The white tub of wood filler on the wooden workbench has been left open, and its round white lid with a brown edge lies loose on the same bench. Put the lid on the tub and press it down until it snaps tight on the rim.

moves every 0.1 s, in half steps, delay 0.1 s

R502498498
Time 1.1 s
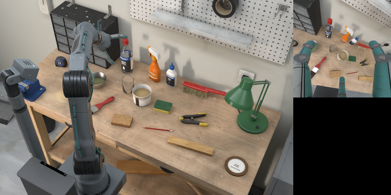C546 R452784617539573556579504439142t500418647i571541647m429541647e429741504

R511504491498500502500
R526512481494500503500
R550524465487500507500
R572534450481500508500
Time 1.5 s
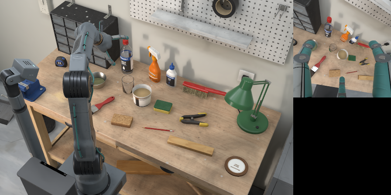C546 R454786616539574554579503439142t500418647i571541647m429541647e430741503

R590542433479500510500
R601550425479498510500
R607552421479498510500
R611556420481498510500
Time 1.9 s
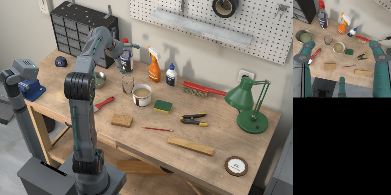C546 R468793606534582546580500440142t500418647i571541647m429541647e432740500

R612556418483500510500
R612556418483500508500
R610556418485500506500
R610556418487500505500
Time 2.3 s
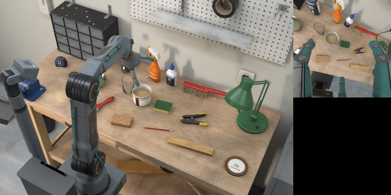C546 R486802593530588538580499440142t500418647i571541647m429541647e435740497

R610556418489500505500
R610556418490498503500
R610556418490498501500
R610556418490498499500
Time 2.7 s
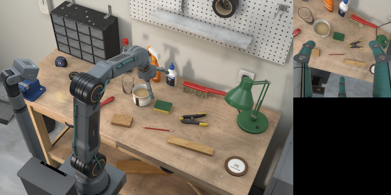C546 R504811580527590533581497441142t500418647i571541647m429541647e439740497

R610558416492496497500
R610558418492496495500
R610558418491494493500
R610558418491494491500
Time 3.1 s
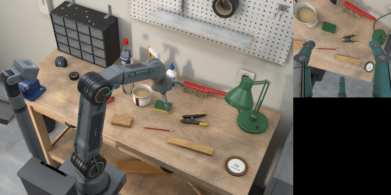C546 R521821567527592530582494443142t500418647i571541647m429541647e446742499

R610558418491492489500
R610558418489492489500
R608558417489490489500
R607558419487490489500
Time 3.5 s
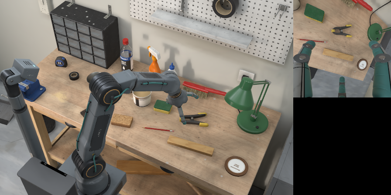C546 R539830554531591526584487448142t500418647i571541647m429541647e456744500

R607560419487488491500
R607562419487488491500
R607564421487486493500
R607566421485486494500
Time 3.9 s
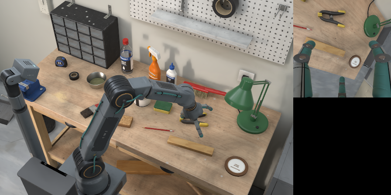C546 R557840541534592522587479455142t500418647i571541647m429541647e468748500

R605568423484484496500
R605570423484484500500
R605574425486484502500
R605576427485484504500
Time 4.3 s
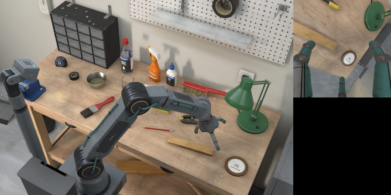C546 R574851529533593518590475464142t500418647i571541647m429541647e484757500

R602580431485482508500
R600582433485482510500
R591580440484484514500
R578574450486488515500
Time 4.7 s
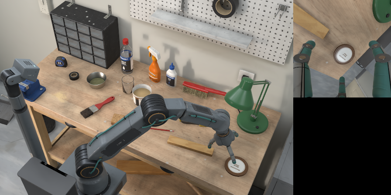C546 R591864518526596513594478476142t500418647i571541647m429541647e501771497

R558560462491492513500
R541542474493494509500
R524526485495498506500
hold
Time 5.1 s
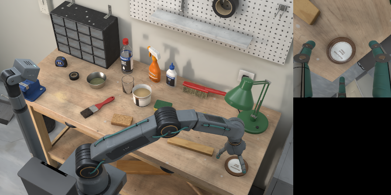C546 R601874512518598509597484482142t500418647i571541647m429541647e514788496

hold
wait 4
R498496500
R498494502
hold
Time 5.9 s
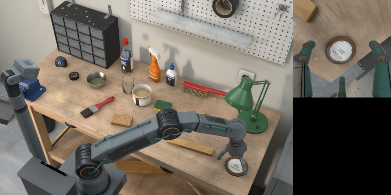C546 R602875511518598508597484482142t500418647i571541647m429541647e516791496

hold
hold
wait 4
R502510498497498506500
R504524496495498511500
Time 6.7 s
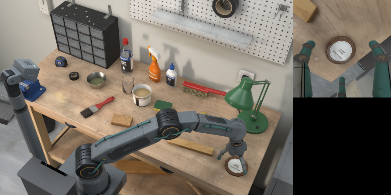C546 R601875512518598508597484482142t500418647i571541647m429541647e516791496

R506544497492498521500
R506558497489500525500
R504560498489500523500
R502554498492500519500
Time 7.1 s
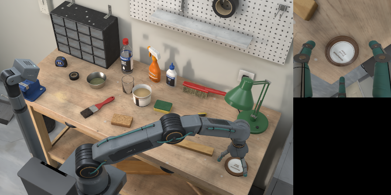C546 R602881511509600504598492483142t500418647i571541647m429541647e521802497

R500538500495500511500
R500524500
hold
R498504500
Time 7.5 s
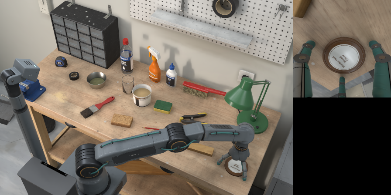C546 R603888511500600500599500483142t500418647i571541647m429541647e525817499

hold
Rt500505500i496498500m504498500
hold
Rt500505500i495497500m505497500
Rt500505500i495497500m505497500
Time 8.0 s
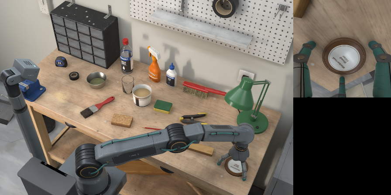C546 R603889511500600500599500483142t500421646i568540646m432540646e525818499

Ri495497500m505497500
Rt500504500i495497500m505497500
Rt500504501i494497501m506497501
Ri494496501m506496501
Rt500504501i494496501m506496501
Rt500504500
Rt500504500i494497501m506497501
Rt500504500
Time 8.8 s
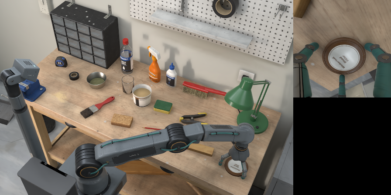C546 R603888511500600500599500483126t500428647i561535646m439535646e525818499

Rt500498500i494497500m506497500
hold
Ri495497500m505497500
Ri494497501m506497501
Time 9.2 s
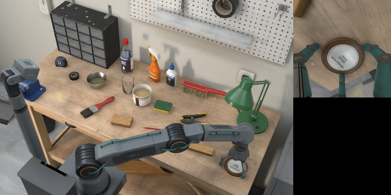C546 R603888511501600500599499483121t500428647i558533646m442533646e525817499

Ri494497501m506497501
Ri494497501m506497501
Ri494497501
Rm506497500
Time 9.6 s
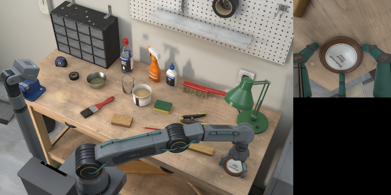C546 R603888511501600500599499483118t500427647i556532646m445532646e525817499

hold
Rt500504500i498499500m502499500
Rt500517501i483490500m515491500
Rt500529501i468482497m530483497
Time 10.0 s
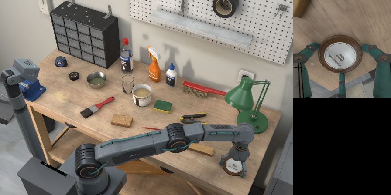C546 R603888511501600500599499483115t500427647i555532646m447530646e525817499

Rt500536499i457475492m541476492
Ri458475491m541476491
Rm540477491
hold
Ri459475492
hold
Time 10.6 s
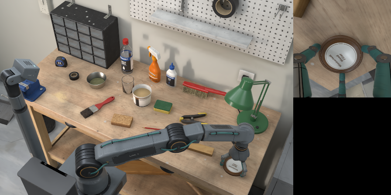C546 R603888511501600500599499483110t500432647i553532646m449530646e525817499

hold
R496492500502500496500
R494480501505500490500
R487454507508498481500
R480428514511498471500
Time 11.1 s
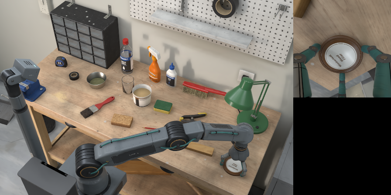C546 R603887511503600501599497483109t500432647i552532646m449529646e524813498

R465404528514496461500i459475491m540478491
R447390540517494458500
R429388557515492457500
R418396569512492463500
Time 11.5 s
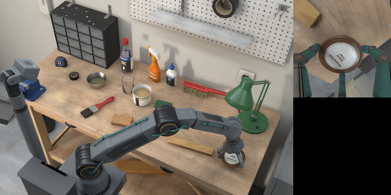C546 R598873516523597509596478485109t500432647i552532646m449530646e513787498

R406414582509490471500
R402432590508490481500
R397448595507490487500m540479491
R395458599507490493500
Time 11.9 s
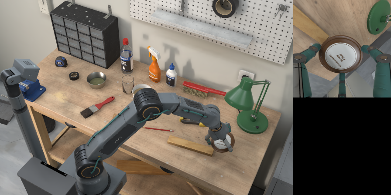C546 R584859529538591516592463488109t500432647i552532646m449530646e495766500

R392466603506490497500
R392472603506488501500
R392478605506488503500
R392482605506490503500
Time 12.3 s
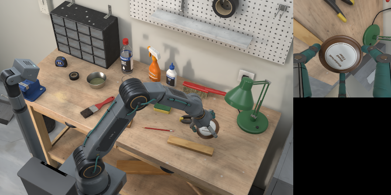C546 R567853545539589522592461492109t500432647i553532646m450530646e482757505

R392486605506490505500
R392488605507490507500
R392490605505490507500
R392490605505490509500
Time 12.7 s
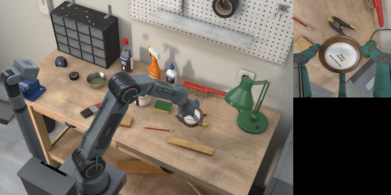C546 R549851562536589526593464496109t500432647i553532646m450530646e472752510

R392492605503490508500
R392494605501490508500
R392498605499488510500
R392500607497488512500m541480491
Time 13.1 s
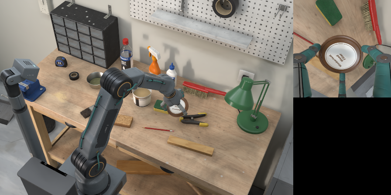C546 R531850579531591529595467501109t500432647i553532646m450530646e465751515

R392504607496490514500
R392506607494490513500
R394508605490490515500
R396512605488490517500
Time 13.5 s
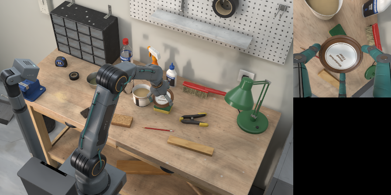C546 R516851594524593528596473506109t500432647i553531646m450531646e460752523

R400516600484490518500
R407518592482490520500
R425518574484492516500
R444514554486494515500
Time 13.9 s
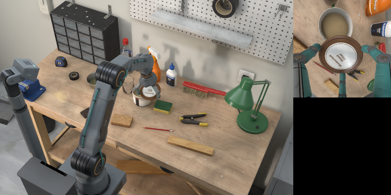C546 R497854612513597520598484514109t500432647i553531646m450531646e457758535

R466508531
R484504514
R496500504500498502500
hold
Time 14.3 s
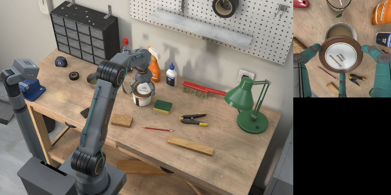C546 R492856617508599515598490516109t500432647i553531646m450531646e457762542

hold
R500498498i458476492m540479491
hold
hold
R500498496
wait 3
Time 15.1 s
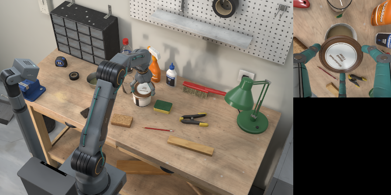C546 R492856617507599516598490517109t500432647i553532646m450531646e457762542

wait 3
R495504508498500502500
R490512519496500502500
R485522530494500503500
R480532536491502505500
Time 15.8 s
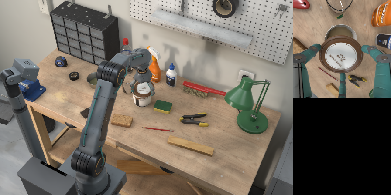C546 R491857619507599514598491517109t500432647i553532646m450531646e457763543

R482534532
R487534525494500503500
R493530513
R497524506498500502500
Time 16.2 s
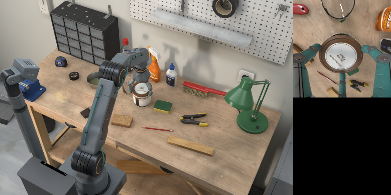C546 R488863624505599510598494517109t500432647i553532646m450531646e457769549

R501516506498500502500
R503510506496500502500
R503506506492500503500
R501504506489500505500
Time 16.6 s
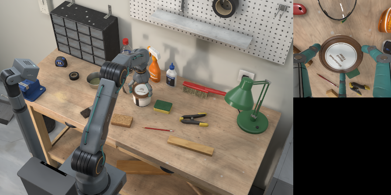C546 R488866625504600508598495517109t500432647i553532646m450531646e458772552

R500504504489500505500
Ri457476491
R498502502496500502500
R498500502496500502500
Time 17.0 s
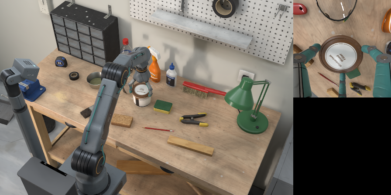C546 R488866625502600503598498518109t500432647i553532646m450531646e459776555

R498502500
R500502500496500502500
R500504498
hold
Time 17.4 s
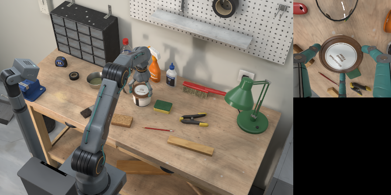C546 R488867626501600500598499518109t500433647i552532646m450531646e459778556

R502502496
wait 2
R500510498
R500516498
R500522498
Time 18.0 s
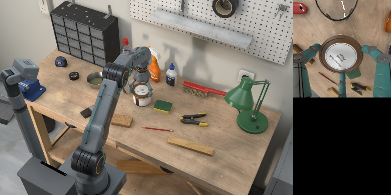C546 R488867626501600500598499518109t500432647i552532646m450531646e459778557

R500528498
hold
Ri460475492m538476492
hold
hold
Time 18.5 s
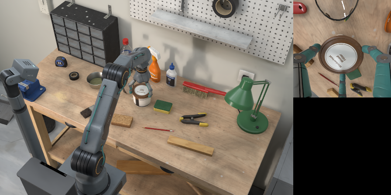C546 R488868625501600501598499518109t500432647i552532646m449530646e460778557

R500510498
R500500498
R500496498
R500494498
hold
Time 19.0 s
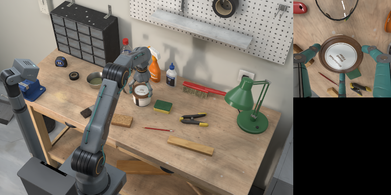C546 R488868625501600500598499518109t500432647i553532646m450530646e460778557

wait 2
R500498498t500525501i469481496m530482496
R500500498t500509501i489493501m510494500
Rt500499500i501501500m499501500
Rt500497500i503502500m497502500
Rt500495500i504502500m496502500
R500498498t500486499i514507500m483509500
R500496498t500489500i517508500m482510500
